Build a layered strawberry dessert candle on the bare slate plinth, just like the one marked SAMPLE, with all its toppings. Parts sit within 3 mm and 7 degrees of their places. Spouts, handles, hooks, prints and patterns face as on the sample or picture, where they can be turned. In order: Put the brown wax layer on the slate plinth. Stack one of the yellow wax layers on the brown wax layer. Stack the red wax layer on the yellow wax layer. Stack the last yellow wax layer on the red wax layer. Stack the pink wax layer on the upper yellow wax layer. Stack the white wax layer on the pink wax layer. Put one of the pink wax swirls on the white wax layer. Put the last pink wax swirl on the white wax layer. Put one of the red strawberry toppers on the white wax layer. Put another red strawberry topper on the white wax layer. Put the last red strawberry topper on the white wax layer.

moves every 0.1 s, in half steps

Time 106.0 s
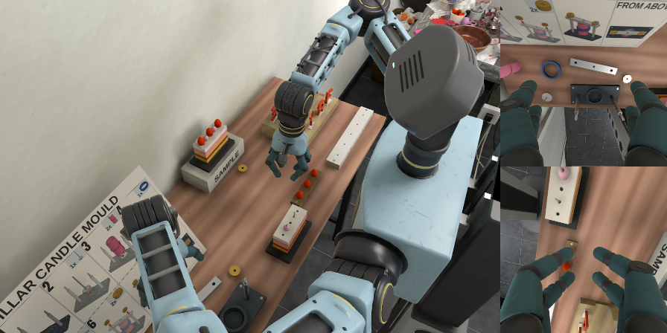C551 R517705417496599491405500532023t519480631i519520631m481519631r481480631e566634477 L454692337500600500552500585112t519566631i519434631m481434631r481566631e491622271

R511496644500550500500
R511496646500550500500
R511496646500550500500e607536520
R511496646500550500500e593534510
R511496646500550500500e582530504
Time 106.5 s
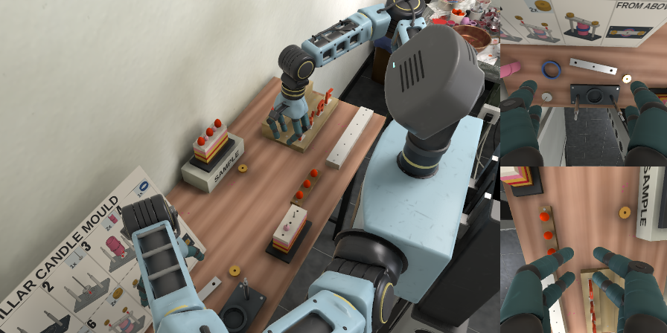C551 R518704447492599490423500564023t519480631i519520631m481519631r481480631e590642483 L454692337500600500552500585112t519566631i519434631m481434631r481566631e491622271

R511494646500550500500e569528500
R511494646500548502500e554524497
R511494646502550502500
R513496646502550502500
R511494644502550502500
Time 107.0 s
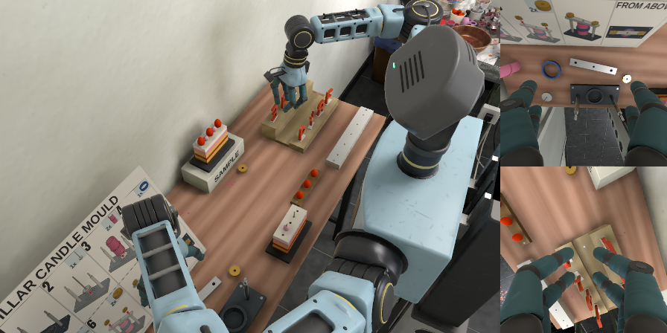C551 R520703474489599492447500585023t519480631i519520631m481519631r481480631e603648483 L454692337500600500552500585112t519566631i519434631m481434631r481566631e491623271

R511494644502550502500
R511494644502550502500
R511494646502550502500
R511494646502550502500
R511496644502550502500e468482503
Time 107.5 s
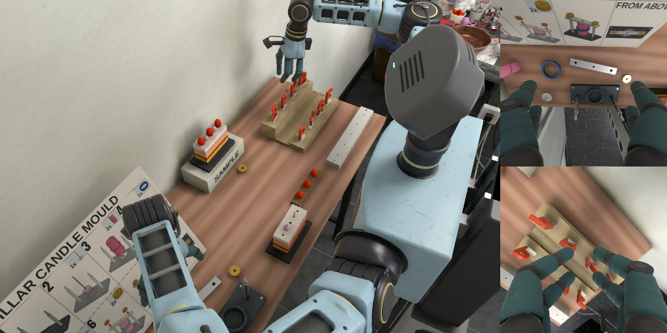C551 R522702508485599497483501599023t519480631i519520631m481519631r481480631e603649483 L454692337500600500552500585112t519566631i519434631m481434631r481566631e491623271

R510502638502550502500e458484505
R508510629502550502500e452486504
R508532606504550501500
R506556582504550501500
R505582554504546501500
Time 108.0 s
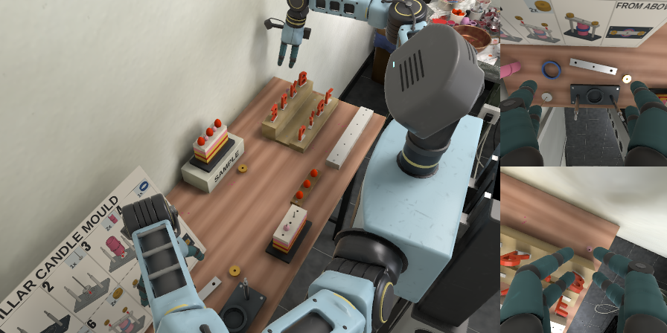C551 R523706530484599501515501599023t519480631i519520631m481519631r481480631e595647484 L454692337500600500552500585112t519566631i519434631m481434631r481566631e490622271

R503598530505542503500
R502596512504536501500
R503582504502528502500
R502558500502518502500
R502536498
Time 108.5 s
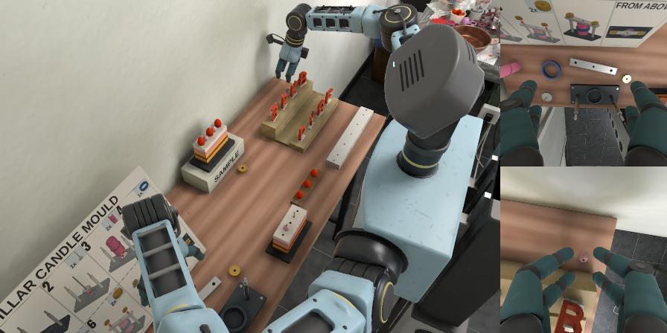C551 R524725534484599507540500592023t519480631i519520631m481519631r481480631e592652485 L454692337500600500552500585112t519566631i519434631m481434631r481566631e491622271

R500516498
R502506498
hold
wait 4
R499496496
hold
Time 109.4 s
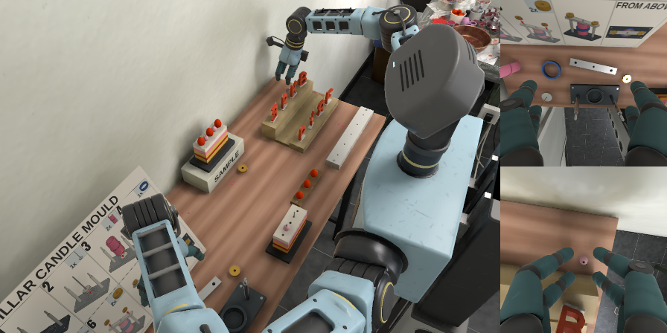C551 R524727534484598507540500592023t519480631i519520631m481519631r481480631e592653485 L454692337500600500552500585112t519566631i519434631m481434631r481566631e490622271

hold
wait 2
R500504498
R500512500500502500500
R498526502
R496538503500504502500
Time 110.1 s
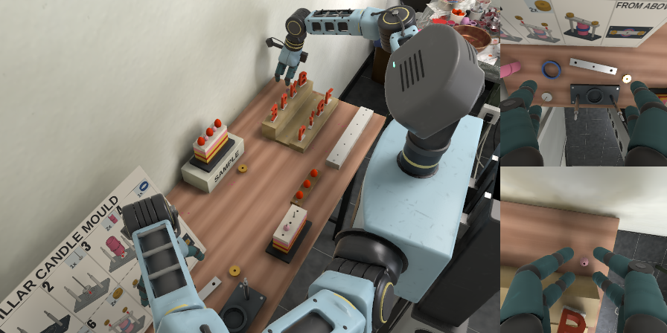C551 R523728534484598507541500591023t519480631i519520631m481519631r481480631e591653485 L454692337500600500552500585112t519566631i519434631m481434631r481566631e490622271

R496544503
R496544501
R498538500
R500532498
R502522498
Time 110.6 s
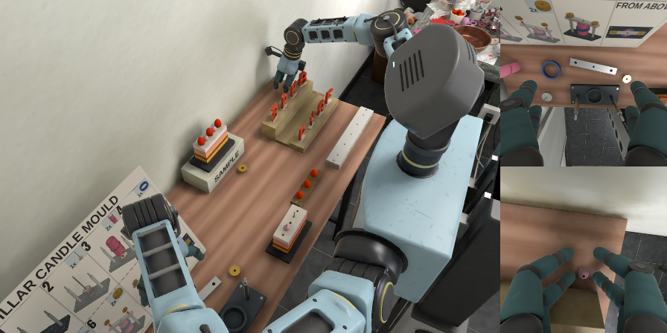C551 R522737535483598507542500591023t519480631i519520631m481519631r481480631e587656485 L454692337500600500552500585112t519566631i519434631m481434631r481566631e491622271

R502514498
hold
hold
hold
hold
Rt500505500i500495500m500496500r500504500
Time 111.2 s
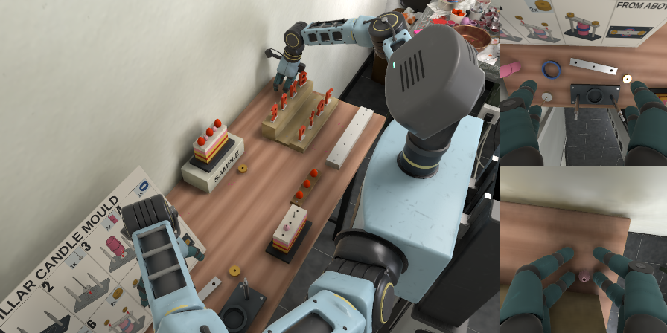C551 R522739535483598508542500591023t519481631i519519631m481520631r481481631e587657485 L454692337500600500552500585112t519566631i519434631m481434631r481566631e490622271

hold
Rt500505500i500495500
Rt500505500i500495500m500496500r500505500
Rt500505500i500495500m500496500
Rt500505500i500495500m500496500r500501500
